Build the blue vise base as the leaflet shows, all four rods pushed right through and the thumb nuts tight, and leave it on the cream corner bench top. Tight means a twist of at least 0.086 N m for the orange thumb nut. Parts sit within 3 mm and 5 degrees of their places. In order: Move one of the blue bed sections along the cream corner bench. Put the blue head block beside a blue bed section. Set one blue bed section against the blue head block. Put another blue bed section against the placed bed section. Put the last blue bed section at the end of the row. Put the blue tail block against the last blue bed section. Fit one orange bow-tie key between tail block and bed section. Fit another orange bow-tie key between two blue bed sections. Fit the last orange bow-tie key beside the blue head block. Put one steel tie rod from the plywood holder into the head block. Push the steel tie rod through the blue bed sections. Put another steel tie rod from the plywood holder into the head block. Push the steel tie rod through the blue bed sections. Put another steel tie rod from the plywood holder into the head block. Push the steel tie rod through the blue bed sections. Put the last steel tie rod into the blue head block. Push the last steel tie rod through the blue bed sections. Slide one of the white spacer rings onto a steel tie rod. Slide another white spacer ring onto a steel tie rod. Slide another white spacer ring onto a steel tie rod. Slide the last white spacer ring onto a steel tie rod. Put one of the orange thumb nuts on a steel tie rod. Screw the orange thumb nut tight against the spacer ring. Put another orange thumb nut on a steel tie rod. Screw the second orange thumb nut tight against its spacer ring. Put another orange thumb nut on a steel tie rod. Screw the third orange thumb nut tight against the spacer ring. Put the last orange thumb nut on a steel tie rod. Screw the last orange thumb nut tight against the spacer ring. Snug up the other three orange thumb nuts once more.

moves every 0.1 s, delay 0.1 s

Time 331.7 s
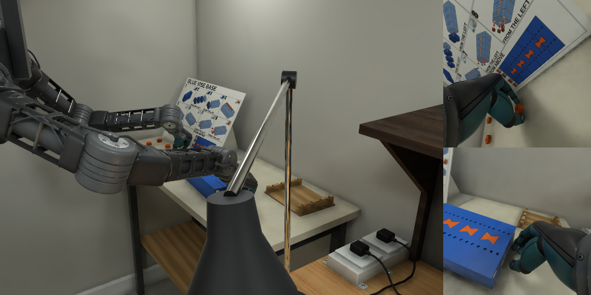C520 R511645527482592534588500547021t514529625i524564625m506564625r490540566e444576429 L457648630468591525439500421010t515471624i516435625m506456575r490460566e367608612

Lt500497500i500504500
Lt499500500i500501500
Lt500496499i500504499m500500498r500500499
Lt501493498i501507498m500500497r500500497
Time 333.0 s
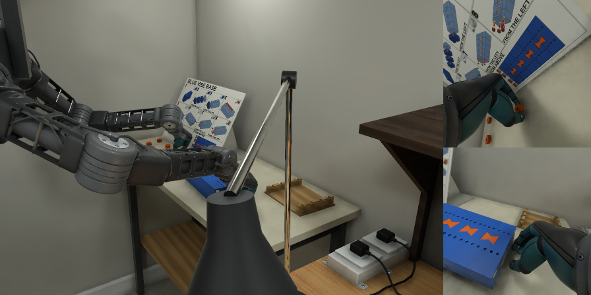C520 R511645527482592534588500547021t514529625i524564625m506564625r490540566e444576429 L457648630467591525439500421008t515470624i515438625m507456566r490458558e367608612

R499500502 L507486491491501495500
R499500503499500500500 L514488480481502489500
R499500502 L520494470472502484500m500499498r500499499
R499499501 L523497464467502481500e493510489
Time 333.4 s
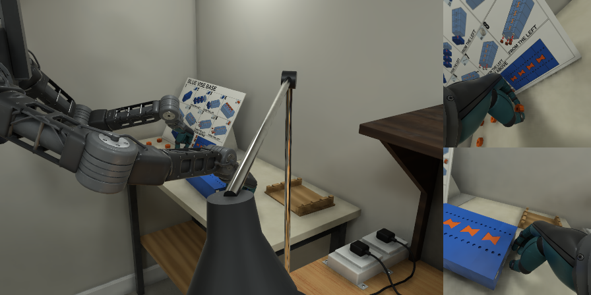C520 R510645528482593533588500547021t514529625i524564625m506564625r490540566e444576430 L463643621482598500437488424008t515470624i515438625m507456563r490457556e366610610

L524498464466503480500
L524498465466503479500
L524500464466502480500
L523502464468502481500
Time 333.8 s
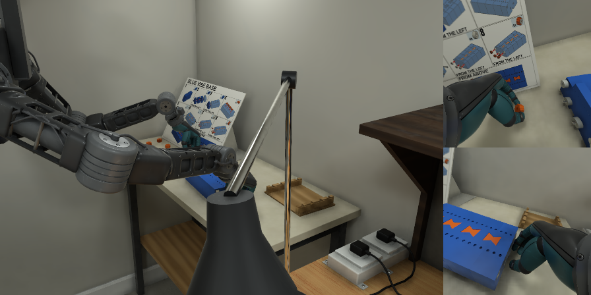C520 R510644528482593533588500547021t514529625i524564625m506564625r490540566e444576430 L473642606505591458429474435008t515470624i515438625m507455562r490457556e364613605

R500500500 L522503467472502483500
L517505474482501489500e500504490
L511507482e500499502
L505505492499500499500e500498505
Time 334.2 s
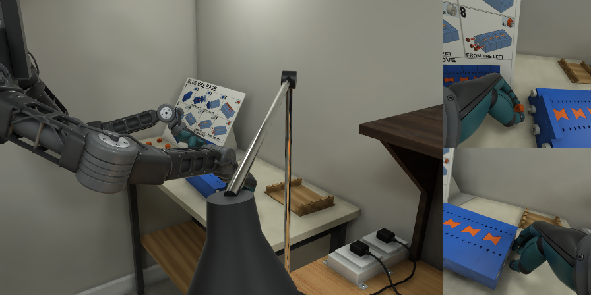C520 R510644528482593533588500547021t514529625i524564625m506564625r490540566e444576430 L482643591520569430422468446008t515470624i515438625m507455562r490457556e363617598

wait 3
L500500500
hold
hold
L501499498499501500500
L502499496
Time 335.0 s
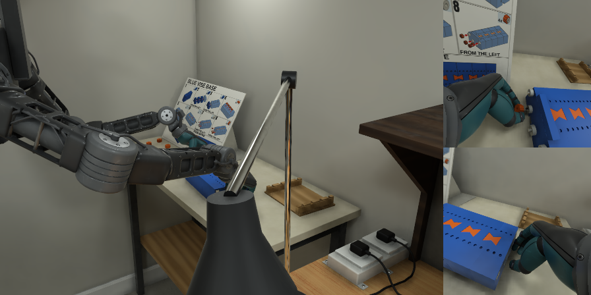C520 R510644528482593533588500547021t514529625i524564625m506564625r490540566e444576430 L482644590520569430422468446008t515470624i515438625m507455562r490457556e363617599

L503499495499501500500
L502500496
L501501498
L501502499
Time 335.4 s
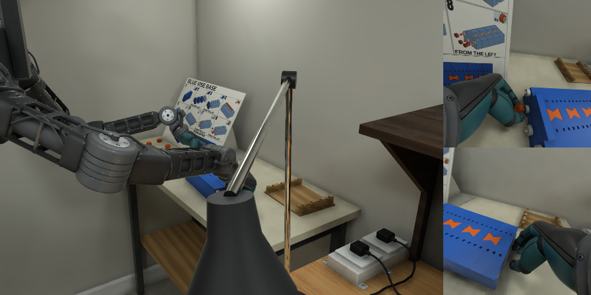C520 R510644528482593533588500547021t514529625i524564625m506564625r490540566e444576430 L483643589519568429421468448008t515470624i515438625m507455562r490457556e365616598

L501503499
L501503498
L500502498
L500501498
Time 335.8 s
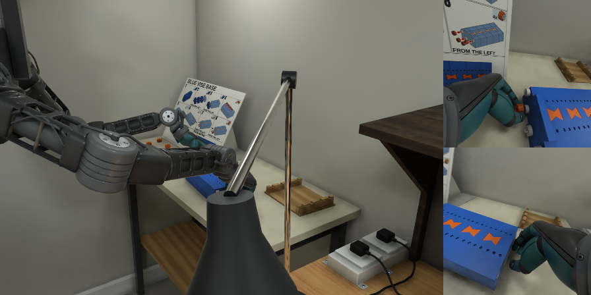C520 R510644528482593533588500547021t514529625i524564625m506564625r490540566e444576430 L483644588519568429421468448008t515470624i515438625m507455562r490457556e365616598

hold
hold
hold
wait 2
L499501498505500490500t503487497i502512496m500500501r500500501
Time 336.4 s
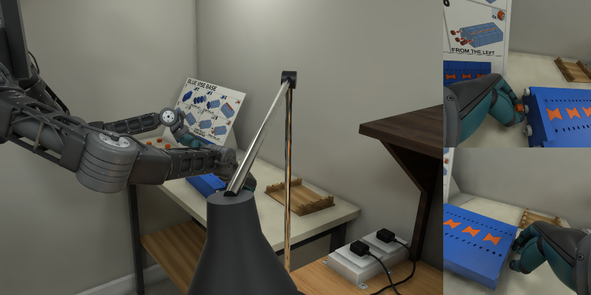C520 R510644528482593533588500547021t514529625i524564625m506564625r490540566e444576430 L483644588519568429421468448008t515469624i515438625m507455562r490457556e365616598

L497501498511500479500t503481494i503518493
L495502497513500475500t504480494
R499498500 L496501497512500476500t502485496i502514496
R502487497e502491495 L498501498508500485500t501496499i501505499
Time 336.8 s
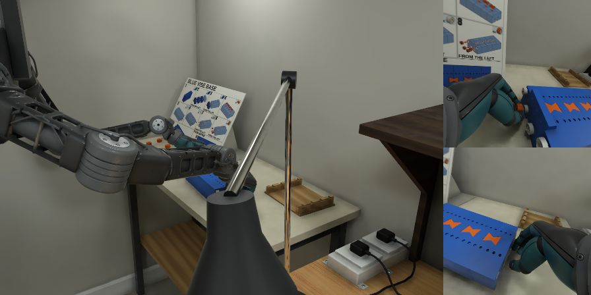C520 R510644528482593533588500547021t514529625i524565625m506564625r490540566e444575429 L483644588541569440416503446007t515468624i515438625m507455563r490457556e352622595

R503473495 L499501499504500494500t500502500i500499500
R501460500500500499500 L501501499501500498500t499505500i500498499
R494455510500500498500 L500501499501501500500t499505500i500497499
R484466528500500496500 L502500499503505507500
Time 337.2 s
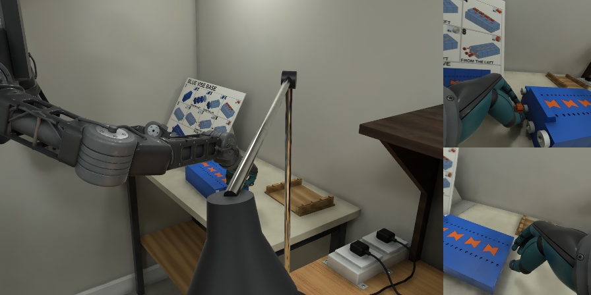C520 R510629528484593534588499547021t514529625i524564625m506564625r490540566e445569426 L483645587544569442416509447013t515473624i515435625m507455563r490457556e351622595

R475482544499500494500e506497517 L504497500505509514500t500501500i500499500
R470494555499500492500e507504528 L503496501504507511500
R468498558499500491500e506509534 L501498501i500499500m500501504r500502504
R465502557499500492500e504513539 Lt501501500i500498500m500500506r500501505
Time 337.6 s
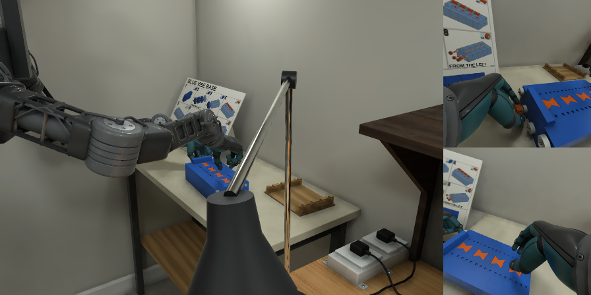C520 R498624549494594532588490547021t514529625i524564625m506564625r490540566e448570436 L483644587529577443411500454014t515474624i515434625m507455564r490457558e357619599

R467502557500500492500e501514542 Lm500500506r500501505
R473508551500501492500e498515541 Lm500500502r500501505
R478517540500501493500 Lm499500502
R486520522 Lm499500502r500501503
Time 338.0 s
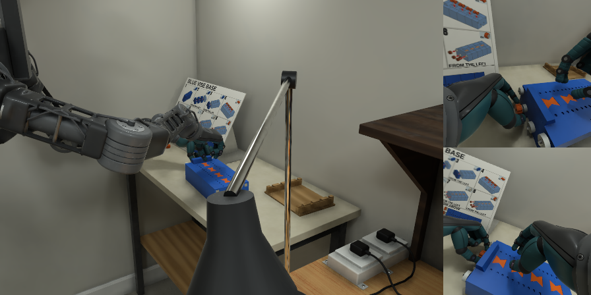C520 R487627569503595532587481546021t514529625i524564625m506564625r490540566e448575450 L483644587529577443411500454016t515475624i515432625m507456569r490459564e357619599

R495517507 Lm500500502
R501510500 Lm500500502
R501504499 Lm500500502
Rt500501500 Lm500500502
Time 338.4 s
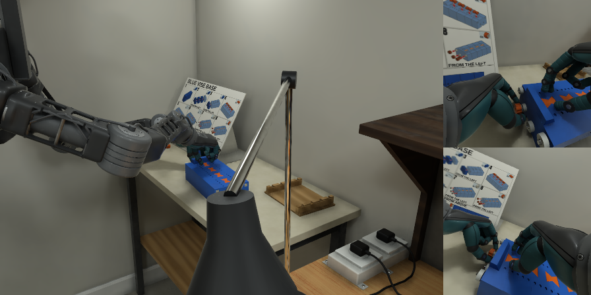C520 R485632573505595532586479546021t515529625i524564625m506564625r490540566e446579455 L483644587530576443411500454016t515474624i515431625m506456572r490460566e357619599

hold
R500505499 Lm500500501
R500507499
R500509499
R500511499 Lm500500501
R500512499
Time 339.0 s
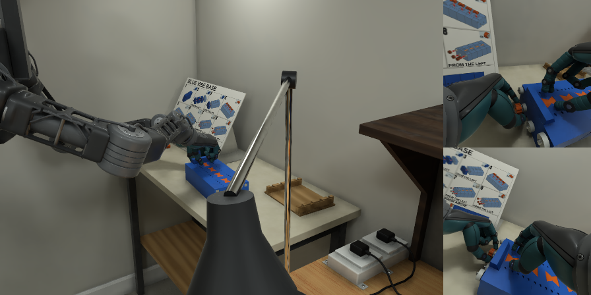C520 R485632573505595532586480546020t515529624i524564625m506564625r490540566e446579455 L483644587530576443411500454016t515474624i515431625m506456573r490460566e357619599

R500512499t499500500
hold
hold
Rt497497501
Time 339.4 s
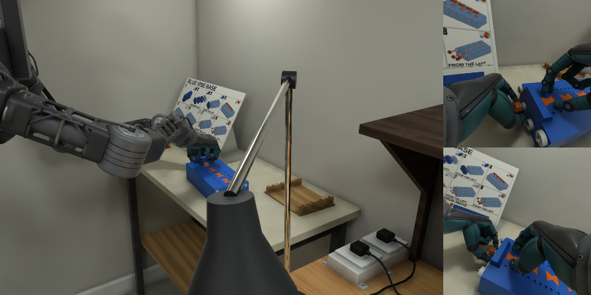C520 R485632573505595532586480546018t516532623i524564625m506564625r490540566e446580455 L483644587530576443411500454016t515474624i515431625m506456574r490460566e357619599

R500511499 L500499501
R500512499 L506495505501501500500i499501501
R500513499t497496501 L512493509501502500500
L510504508
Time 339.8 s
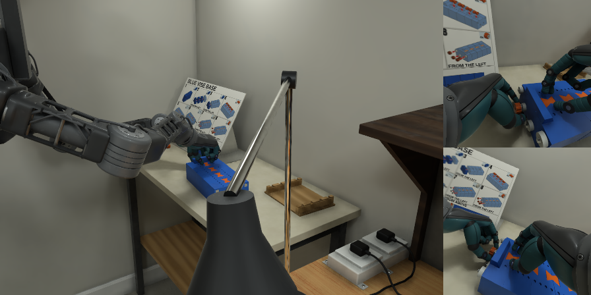C520 R485632573505594532586480546018t516532623i524564625m506564625r490540566e446580455 L484644588529577443411500455016t515474624i515431625m506456574r490460566e358618599

Rt496495502 L502517503
Rt496493502 L487516494
R499513497 L477505488t498497500
R499514498t495490502 L482490491t499499500
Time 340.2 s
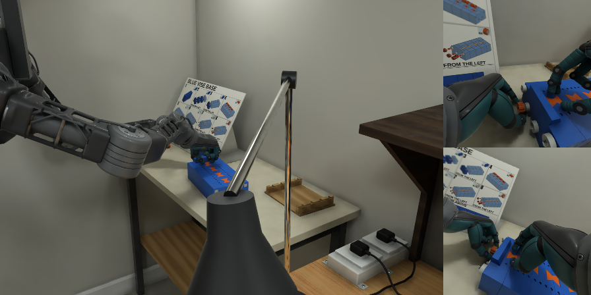C520 R485632573505594533586479546016t516534623i524564625m506564625r490540566e446580456 L485647589528577443410500456017t516475624i515432626m506456574r490460566e359618600

Rt495489503 L495481497i501502499
Rt495489503 L511483504i502509498
Rt495488502 L519494509i502511498
Rt495488502 L515510508
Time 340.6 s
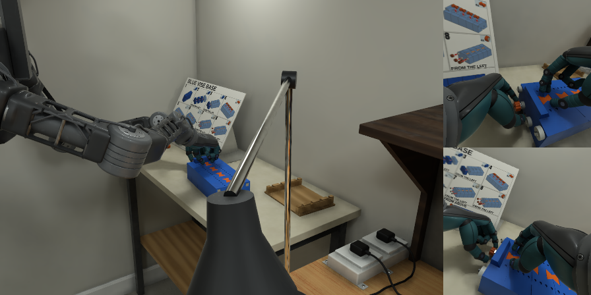C520 R486632573505594533586479546017t516533624i524564625m506564625r490540566e446580456 L483642588529577443410501456017t515474624i515429626m506456574r490460566e357619600

Rt494487502 L503519502i500500501
Rt494487502 L486517494500500501500
Rt494486502 L477506488
Rt494485502 L482491491
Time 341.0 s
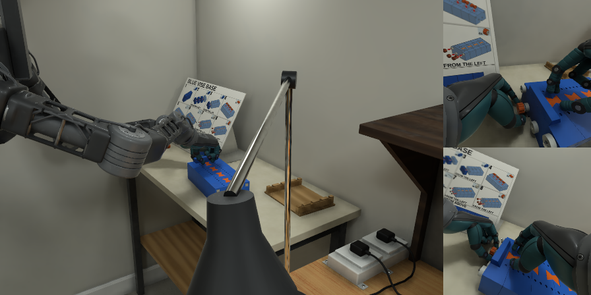C520 R486632573505594533586479546017t516533624i524564625m506564625r490540566e446580456 L484647588528577443410500456016t515475624i515432626m506456574r490460566e356619599

L494482497i500502499
Rt494484502 L510484504i501508498
Rt494484502 L519494509i501510498
L515510507
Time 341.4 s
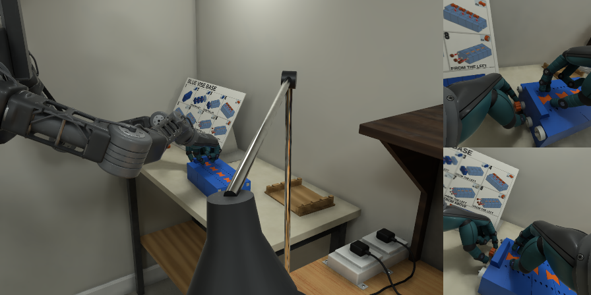C520 R486632573505594533586479546018t516532624i524564625m506564625r490540566e446580456 L484642588528577443410500456016t515475624i515431625m506456574r490460566e360617600

Rt494483502 L503520502i499500500
L486518494i500499500
Rt494483502 L477507488t499495500
Rt493482502 L481491491t500498500
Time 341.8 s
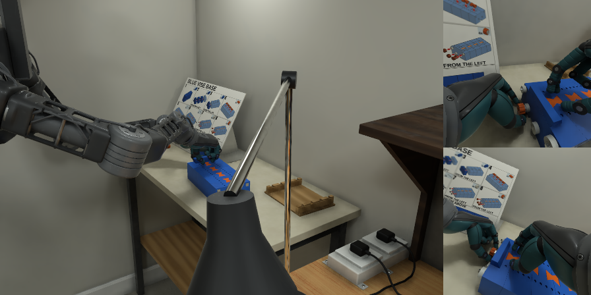C520 R486632574505594533586479546018t515531624i524564625m506564625r490540566e446580456 L486647589528577443410500456017t515476624i515432625m506456574r490460566e359618600

L493482497t500500501
L510484504t500501500
Rt493482502 L519495508i501509499
L515510507i500503500
